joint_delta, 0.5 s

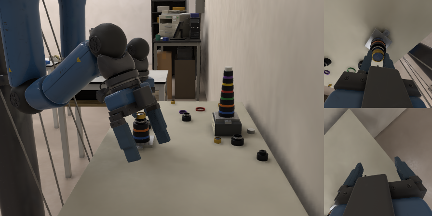R joints 30 -8 132 0 -100 0, 395 -398 207, 36 -21 -91, -50 -87 0, 94. L joints -28 -14 124 0 -111 -36, 311 94 116, 0 0 -100, -90 -44 0, 35. Torso joints 760. Base. Camera 468 -1015 480, -7 95 -30, 100 7 -1

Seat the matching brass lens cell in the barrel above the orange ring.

L499496485500518501490 B500500500
